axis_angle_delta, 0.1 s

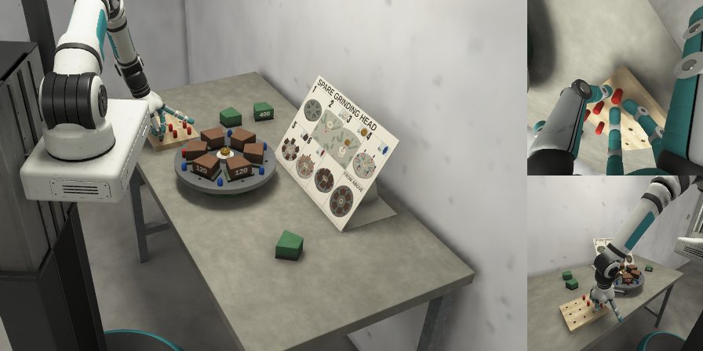R 91 591 55, 29 1 -96, -34 93 -9, 24, tips 0 -20 147, 113 -37 129, 12 16 147, -12 16 147, -109 -35 133. Base. Camera 489 -1056 1082, -3 81 -58, 100 5 2

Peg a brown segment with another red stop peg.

position: 0.0 0.0 -0.9; rotation: 0.93 0.31 0.19 0.4; gripper: 2.4; thumb: 0.0 0.0 0.0; index: 0.0 0.0 0.0; middle: 0.1 0.0 0.0; ring: 0.0 0.1 0.0; little: -0.4 -0.1 -0.4
base: 0.0 0.0 0.0
